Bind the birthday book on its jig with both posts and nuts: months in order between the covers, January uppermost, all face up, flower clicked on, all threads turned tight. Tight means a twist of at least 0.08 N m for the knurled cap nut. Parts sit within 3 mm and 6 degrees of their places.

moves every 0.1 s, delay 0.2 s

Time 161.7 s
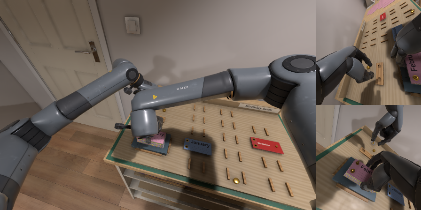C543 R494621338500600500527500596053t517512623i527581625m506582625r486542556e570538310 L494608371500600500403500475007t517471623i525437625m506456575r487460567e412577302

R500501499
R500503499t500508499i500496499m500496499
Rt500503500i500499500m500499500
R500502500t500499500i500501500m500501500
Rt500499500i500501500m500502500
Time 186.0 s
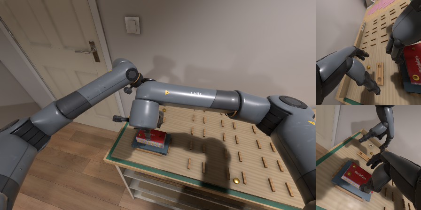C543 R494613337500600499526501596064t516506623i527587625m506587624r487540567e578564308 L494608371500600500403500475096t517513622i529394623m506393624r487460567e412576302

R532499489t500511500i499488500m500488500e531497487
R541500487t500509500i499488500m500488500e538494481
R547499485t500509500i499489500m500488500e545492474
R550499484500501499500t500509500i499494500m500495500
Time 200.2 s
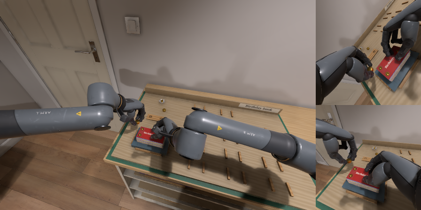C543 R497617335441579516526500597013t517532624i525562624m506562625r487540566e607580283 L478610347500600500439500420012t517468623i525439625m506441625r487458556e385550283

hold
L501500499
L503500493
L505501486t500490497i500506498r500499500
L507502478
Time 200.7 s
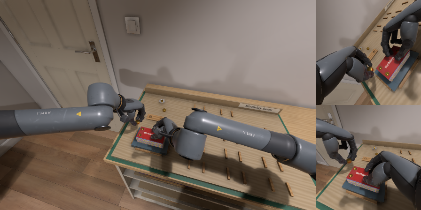C543 R497617335441579516526500597013t517532624i525562624m506562624r487540566e607581283 L478610347500600500439500420012t517468623i525439625m506441625r487458556e385550283

Rm500502501 L508504474
L506508480
L503510490
R501502500 L501507497
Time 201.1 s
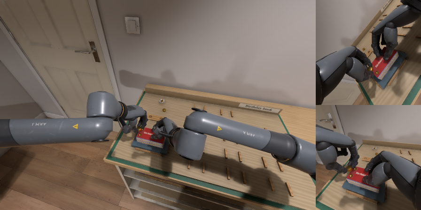C543 R497617335441579516526500597014t517532624i525562624m506562624r487540566e607581283 L481612337500600501439501420012t517468623i525439624m506441625r486457556e384551281

Rm500501502
hold
L500500500
hold
L499502501
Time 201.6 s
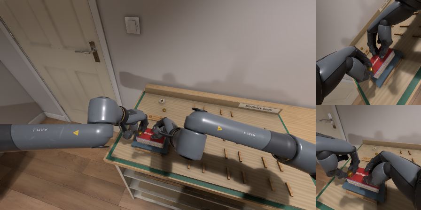C543 R497617335441579516526500597013t517532624i525562624m506562625r487540566e607580283 L482614336500600500439500420012t517468623i525439624m506441625r486457556e384553281

Rm500502501 L499503501
L500503501
hold
L500502501
L499502501e500496500
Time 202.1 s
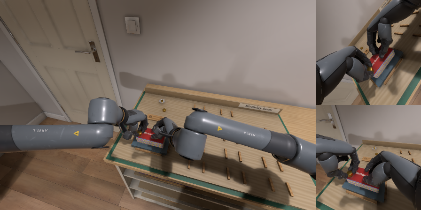C543 R497617335441579516526500597013t517532624i525562624m506562625r487540566e607580283 L481615336500600500439500420012t517468623i525439624m506441625r486457556e384553281

L499502501e500497501
Rm500503501
L500502501
L500502500
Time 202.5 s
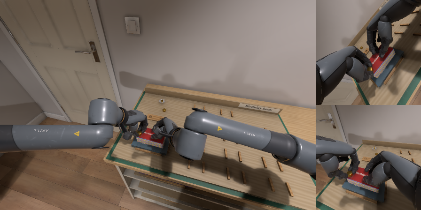C543 R497617335441579516526500597013t517532624i525562624m506562625r487540566e607580283 L481616336500600500439500420012t517468623i525439624m506441625r486457556e384552281

hold
hold
hold
L500501501500517500500
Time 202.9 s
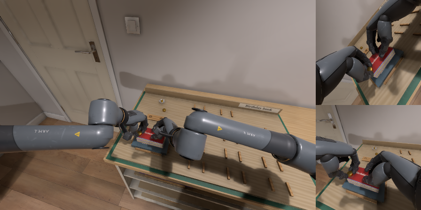C543 R497617335441579516526500597014t517532624i525562624m506562625r487540566e607580283 L481616336500600501439501420012t517468623i525439624m506442625r486457556e384553281

Re500501499 L500501500499534500500e500479500
L499502501499540500500
L499501502500539500500
Rm500502501 L500501502500539500500
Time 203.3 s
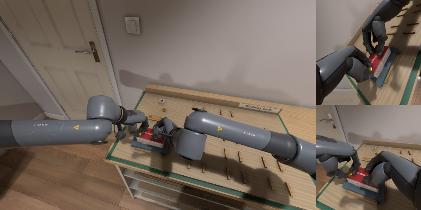C543 R498617335441579516526500597014t517532624i525562624m506562625r487540566e607581283 L481616336500600500422500438011t517468623i525439624m506442624r486457556e384549281

L500501501500541500500
L500501501500543499500
L501501501499546499500
L501501500499549500500
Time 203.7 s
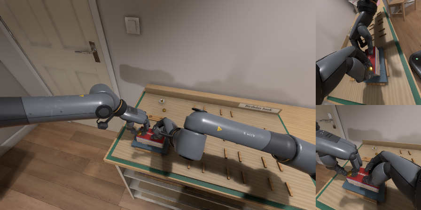C543 R497617335441579516526499597014t517532624i525562624m506562624r487540566e607581283 L481616337499600501400499491011t517468623i525439624m506442624r486457556e388545287

L501501500499550500500
L501500501500550500500
L501499501500536500500
L500498500499516500500
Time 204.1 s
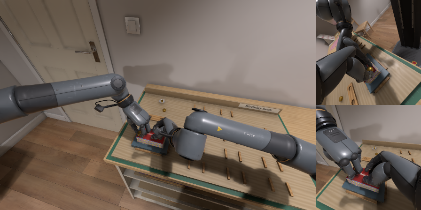C543 R498617335441579516526500597014t517532624i525562624m506562624r487540566e607581283 L481617336500600501419500558011t517468623i525439624m506442624r486457556e398552298

Rm500502502 L500498500
hold
hold
L500499501501502500500t501494499i500503499m500504498
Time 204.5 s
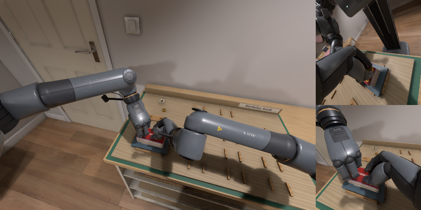C543 R497617335441579516526500597014t517532624i525562624m506562624r487540566e607581282 L482616336500600500441501581012t517468623i525439624m506442625r486457556e404555303

L500499500501505500500t500499500i500501500m500501500
L500499500500506500500t500501500i500499500m500499500e504497503
L500499501500502500500t499501500i500499500m500498500
L500500500500483500500t500502500i500498500m500498500
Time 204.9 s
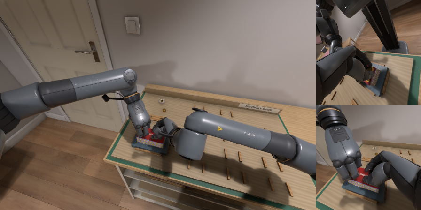C543 R498617335441579516526500597013t517532624i525562624m506562625r487540566e607581283 L482616336501600500443500582012t517469623i525439624m506442625r486457556e404555303

Rm500503501 L500501499500462500500t500502500i500498500m500497500
L499501499499452500500i500498500e468488474
L499501499499451500500
L500501500500451500500m500496500r500502504
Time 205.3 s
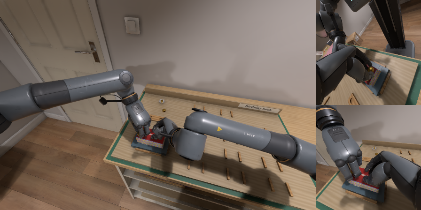C543 R497617335441579516526500597013t517532624i525562624m506561625r487540566e607581282 L482616336500600501432500573016t517471624i525437625m506440625r486457556e399554299

L500502500500451500500r500503506
L500501500500455500500r500502507
L500501499500460500500r500501506
L501501499500461500500t500495500i500505500m500506500r500500505e488509484
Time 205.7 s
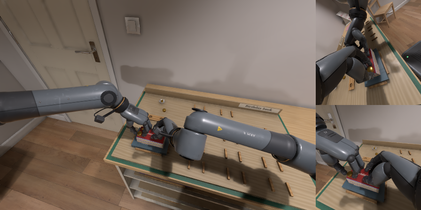C543 R497617335441579516526500597014t517532624i525562624m506562625r487540566e607581283 L481617336499600500400499500020t517472624i525435625m506435625r487459560e388547288

L501501499501460499500m500506500e489529486
L500501500501462499500t500495500m500506500
L500500501501473500500t500501500i500501500m500506500
L501500501501485500500t501496499i500502499m500502499
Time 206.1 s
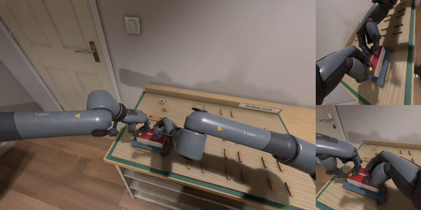C543 R497617335441579516526500597014t517532624i525562624m506562625r487540566e607581283 L482617336500600499418499443015t517470624i525438625m506438625r487460566e384551281

L501501501500492500500t501491498i500504499m500504498r500500498
Rm500502501 Lt502488497i500505499r500500497
L500501500500514500500m500503498
L499501500500533500500m500504498r500500497
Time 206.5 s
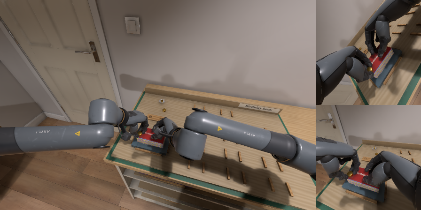C543 R497617335441579516526500597014t517532624i525562624m506562625r487540566e607581283 L482617336500600500437500422013t516470624i525439624m506441625r487460566e384556280

L499500500500541500500t502489497i499506498r500500497
L499500501500541500500t501488496i499508497m500504498
L499500501500540500500t501487496m500505498r500500497
L500500501500542500500
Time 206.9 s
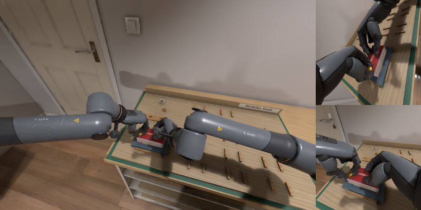C543 R498617335441579516526499597014t517532624i525562624m506562625r487540566e607581283 L482617336500600500416500445012t517468624i525439625m506441624r487460563e384551281

L500500501500545500500r500500497
L500499500499548500500r500499497
L500499500499550500500
L500500501500550500500
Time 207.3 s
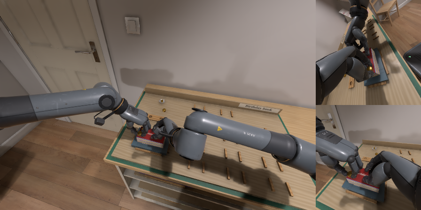C543 R498617335441579516526499597014t517532624i525562624m506562624r487540566e607581283 L481617336500600501401500512011t517468623i525439625m506441624r487460559e389551289

L500500501500547500500t500490497i499506498m500504498
L500499500499532500500t500497499i500502499m500501499
L500500500500516501500t500501500i500499500m500499500r500500501
L499500500500508501500t500501500i500499500m500498500
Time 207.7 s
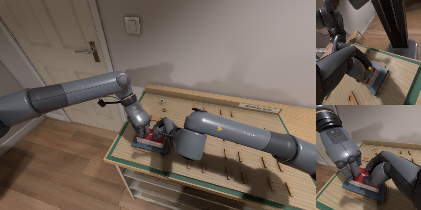C543 R497617335441579516526500597014t517532624i525562624m506562624r487540566e607581283 L481617336501600501434500575011t517468623i525439625m506441624r487459557e401558300

L499499500500502501500t500502500i500498500m500498500
L500500500500482501500t500502500i500498500m500497500e487494491
L500500500500462501500t500503500i500497500m500497500
Rm500502502 L499500500500453500500t500502500i500498500m500497500r500501501
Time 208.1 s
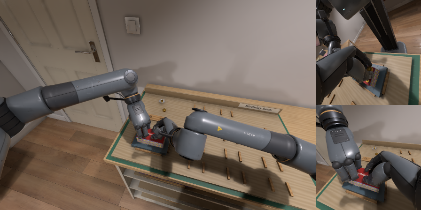C543 R497617335441579516526500597014t517532624i525562624m506562624r487540566e607581283 L481617336501600500447501585015t517470624i525437625m506440624r487459558e405559303

L499500500500450500500t500501500m500497500r500501504e470487471
L500501500500450500500r500501506
L501501500500451500500r500501506
L500501499500454499500r500500504
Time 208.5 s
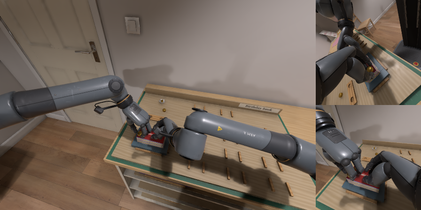C543 R498617335441579516526500597014t517532624i525562624m506562625r487540566e607581283 L481617336499600500407499536021t517472624i525434625m506436624r487459559e393554293

Rm500502501 L500500499500458499500r500500503
L501500499500459499500t500495500i500505500m500505500e490514484
Re500502499 L502500499500457500500e492533486
L501500500501461500500i500505500m500505500
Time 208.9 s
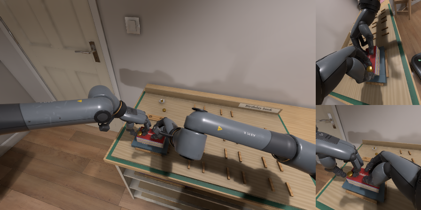C543 R498617335441579516526500597013t517532624i525562624m506562625r487540566e607581283 L481617336499600500403499476021t517472624i525434625m506435624r487460565e385549283

L501499501502475499500t499500500i500501500m500505500
L501500501501488499500t500501500m500505500
L500500501500492500500t501497499i500502499m500501499
L500500500500501500500t501490498i500505499m500501499r500500499
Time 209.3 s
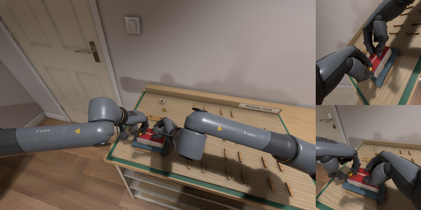C543 R498617335441579516526500597014t517532624i525562624m506562625r487540566e607581282 L482617336500600500433500426014t517470624i525438625m506440625r487460566e383560279

L500501500500522500500t501487497m500501498r500500497
Rm500503501 L500501500500538500500t501489497i500505499m500503499
L499500501500543500500t502489497i499506498m500504498r500500497
L499500501500544500500t502488496i499508497m500505498r500500497
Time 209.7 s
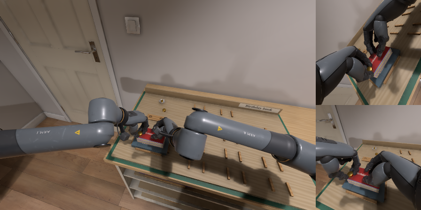C543 R498617335441579516526499597013t517532624i525562624m506562625r487540566e607581283 L482617336500600500428500431012t516468624i525439625m506441624r487460565e383559279

L500500501500545500500t502487496i499509497r500500497
L500499500500547500500r500500497
L500499500499548500500r500500497
L500499500499550500500
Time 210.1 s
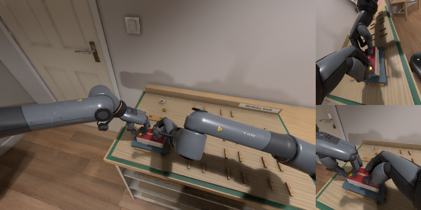C543 R497617335441579516526500597014t517532624i525562624m506562625r487540566e607581283 L481617336500600501401500489011t517468623i525439625m506441624r487460562e386554284

L500499501500551500500
L500499501500550500500r500499498
L500499500500535501500
L500499500500515501500
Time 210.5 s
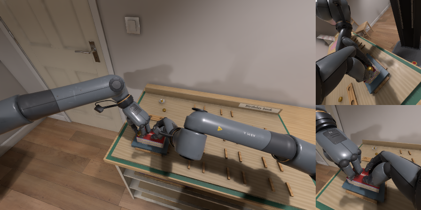C543 R498617335441579516526500597014t517532624i525562624m506562624r487540566e607581282 L481617336501600501414500551011t517468623i525439625m506441624r487460559e397560296

Lt501488496r500499499
hold
hold
hold
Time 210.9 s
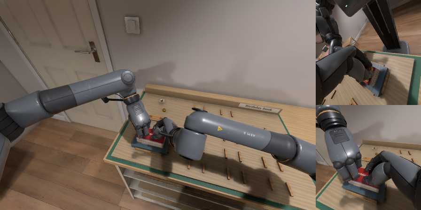C543 R497617335441579516526500597014t517532624i525562624m506562624r487540566e607581282 L481617336501600500441500581011t517468623i525439625m506441624r487459557e403562301

hold
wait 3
L500499500500503500500t501489497i499507498r500499500
L500499500500505500500t500496499i500503499m500502499
L500499501500506500500t500501500i500499500m500499500r500501500
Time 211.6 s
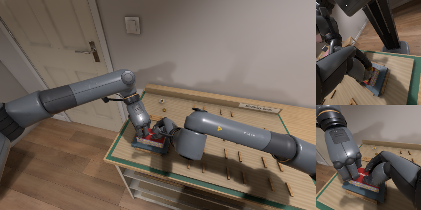C543 R497617335441579516526500597014t517532624i525562624m506562624r487540566e607581282 L481617336500600500441500581011t517468623i525439625m506441624r487458557e403562301

L500499500500502500500t500501500i500499500r500501500
L500499500500483500500t500502500i500498500m500498500e488495492
L500500499500462500500t500502500i500498500m500498500
L499500499500452500500t500503500i500497500m500497500
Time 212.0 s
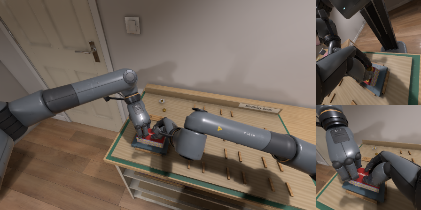C543 R497617335441579516526500597014t517532624i525562624m506562624r487540566e607581282 L481617336500600500446500584014t517469623i525437625m506440624r487458557e405562302

L499500499500451500500t500502500i500498500e468487470
L500501500500450500500t500501500m500497500r500501503
Rm500502502 L501501500500450500500r500501505
L501501499500453499500m500498500r500501508
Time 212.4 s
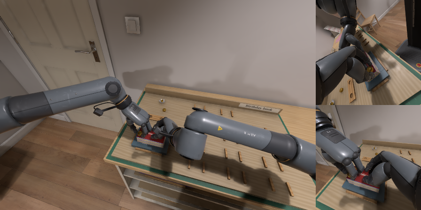C543 R498616335441579516526500597014t517532624i525562624m506563624r487540566e607581283 L481616336499600501407499536020t517472623i525434625m506437624r487458557e393558292

L501501499500456499500t500499500i500503499m500501500r500500508
Rm500502501 L502500499500456499500t500495500i499506499m500505500e491521482
L502500499500455499500e495539485
L501500500501463499500t500495500i500504500m500505500
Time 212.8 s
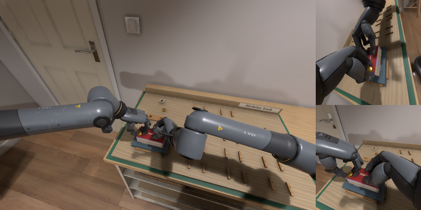C543 R498616335441579516526500597014t517532624i525562624m506562625r487540566e607581283 L481616336499600500406499467021t517472623i525434625m506435624r487460564e384553282

L500500501501478500500t500499500i500499500m500501500
L500500501501489500500t501494499i500501500m500502499r500500499
L501501501500493500500t502489497i500504499m500504498r500500497
L500501500500508500500t502486495i500506498m500505497
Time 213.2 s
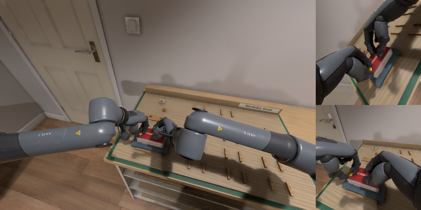C543 R498617335441579516526500597014t517532624i525562624m506562625r487540566e607581283 L482616336500600500435500424015t516470624i525438624m506439625r487459567e384565278

L500501500500529500500t502487496r500500497
L500500500500542500500t502487496i499507498m500506498r500500497
L500500501500546500500r500500497
L499500501500546500500r500500497
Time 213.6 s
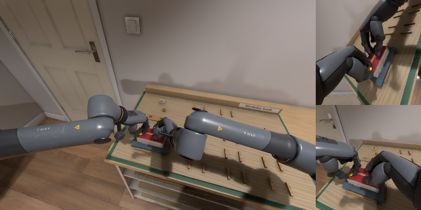C543 R498617335441579516526499597014t517532624i525562624m506562625r487540566e607581283 L482617336500600500424500435012t516468623i525439624m506440624r487459564e383563278

L500500501500548499500r500500497
L500500500499550499500
Rm500501501 L500499500499550500500r500499497
L500499501500550500500
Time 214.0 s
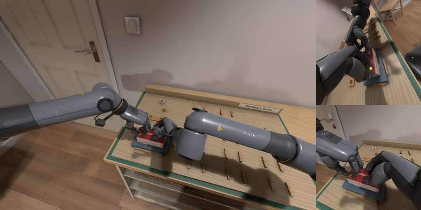C543 R498617335441579516526499597014t517532624i525562624m506562625r487540566e607581283 L482617336500600501400500508011t517468623i525439625m506441624r487459560e387559285

L500500501500551500500
Rm500502501 L500500500500544501500t501492498i500505499m500503499
L500500500500526501500t500499500i500501500m500501500r500500501
L500500500500512501500t500501500i500499500m500499500
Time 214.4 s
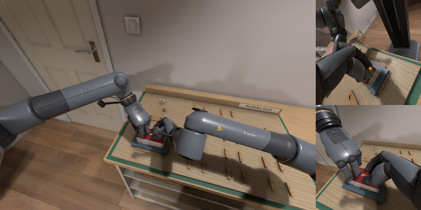C543 R498617335441579516526500597013t517532624i525562624m506562625r487540566e607581282 L482617336501600500426501567011t517468623i525439625m506441624r487458557e399565297

L499500500500507501500t500501500i500499500m500498500
L499500500500497501500t500502500i500498500m500497500
Rm500502501 L500500500500476501500t500502500i500497500m500497500e483496488
L500500500500459501500
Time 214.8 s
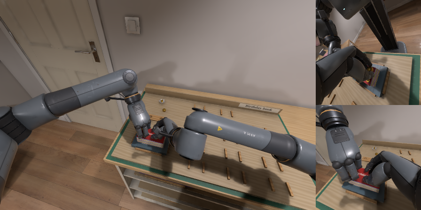C543 R498617335441579516526500597013t517532624i525562624m506562624r487540566e607581282 L482617336501600500446500584015t517470624i525437625m506439625r487458558e405566302

Rm500503501 L499500499500452500500m500497500r500501501
L499501499500450500500r500501505
L500501500500450500500m500498500r500501506e471486469
L500500500500451500500r500501506
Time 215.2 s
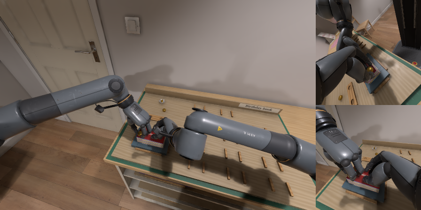C543 R498617335441579516526500597014t517532624i525562624m506562624r487540566e607581282 L482617336499600500408499540020t517472624i525434625m506436625r487459559e395564294

L500500500500453500500r500500504
L502500499500454499500t500496500i500505500m500504500r500500503e487511478
Rm500502502 L502500499501453499500t500495500i499506500m500505500e494532481
L501500500501455499500i499506500m500505500
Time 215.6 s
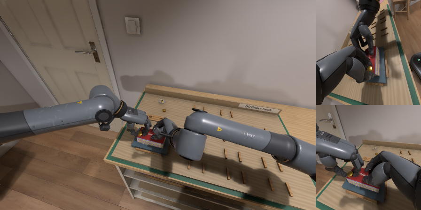C543 R497617335441579516526500597014t517532624i525562624m506562624r487540566e607581282 L481617336499600499405499470020t517472624i525434625m506435625r487460566e385559283

L501499501501469499500t499500500i500505500m500505500
L501500501501484500500t500497499i500503499m500501499
L500500501500492500500t501491497i500505498m500503498r500500498
L500500501500498500500t503485496i500505498m500504498r500500497
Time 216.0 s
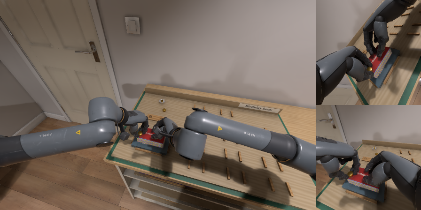C543 R498617335441579516526500597014t517532624i525562624m506562625r487540566e607581283 L482617336501600500434500425014t516470624i525440626m506440625r487460567e384569277

L500500500500519500500t503488497m500503498
L500500500500539500500m500503499r500500497
L499500501500547500500r500500497
L499500501500548500500t501488497i499507498m500504499
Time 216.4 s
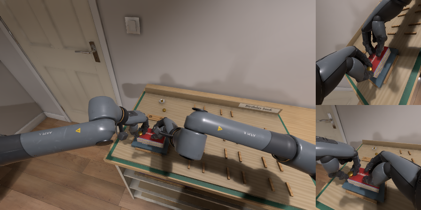C543 R498617335441579516526499597014t517532624i525562624m506562625r487540566e607581283 L482617336500600500423500436012t517468623i525440625m506440624r487460564e384569277

L500499501500549499500t500487496i499508497m500505498r500500497
Rm500503501 L500499501500550499500r500500497
L500499501500550499500
L501499500500550500500r500499497
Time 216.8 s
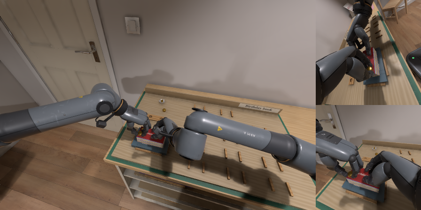C543 R498617335441579516526499597014t517532624i525562624m506562625r487540566e607581283 L482617336500600500400500493011t518468624i525439625m506440624r487460561e386563284

Rm500502501 L501499500500550500500
L500499500499547500500
L500499500499530501500
Lr500499499
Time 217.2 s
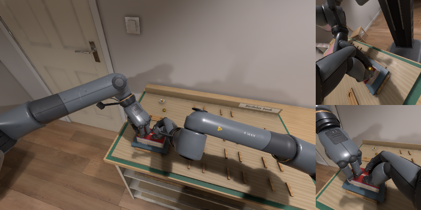C543 R498617335441579516526499597014t517532624i525562624m506562625r487540566e607581282 L482617336501600501428500569011t517468623i525440625m506440624r487459557e398568296

L500499500500502501500
hold
hold
L501499500500503500500t500490497i500505498m500504498
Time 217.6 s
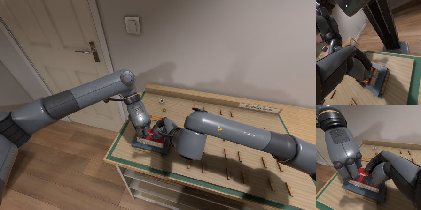C543 R498617335441579516526500597014t517532624i525562624m506562624r487540566e607581282 L482617336500600500441500581011t517468623i525440625m506440624r486458557e404569300

L500499500500505500500t500497499i500502499m500501499
L500499500500506500500t500501500i500499500m500499500
L500499500500502500500t500501500i500499500m500499500
L501500500500483500500t500502500i500498500m500498500
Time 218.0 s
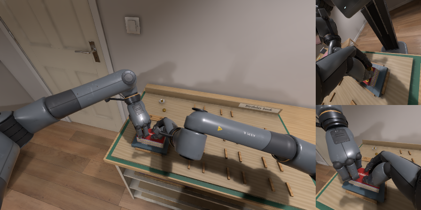C543 R498617335441579516526500597014t517532624i525562624m506562624r487540566e607581282 L481617336500600500445500584013t517468624i525439625m506439624r486458556e405569301

L500500500500462500500t500502500i500498500m500497500e472495479
Rm500503501 L499500500500452500500t500503500i500497500m500497500
L499500499500451500500
L500501499500451500500t500501500i500498500m500498500r500501503
